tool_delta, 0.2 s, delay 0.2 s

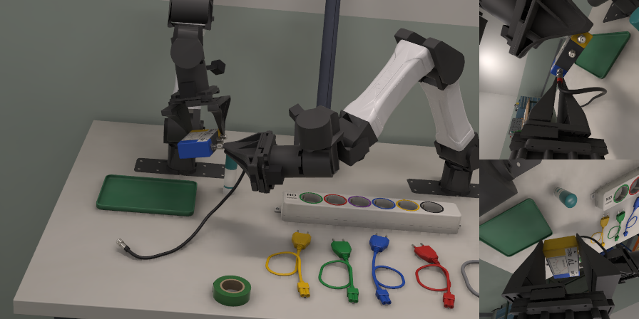R -12 616 1435, 22 95 -20, 95 -26 -18, 60. L 33 601 1333, -95 20 23, 24 96 17, 8. Camera 762, 4 42 91, 100 -8 0

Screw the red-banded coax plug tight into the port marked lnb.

R498500500500499501490 L498500500500499500492
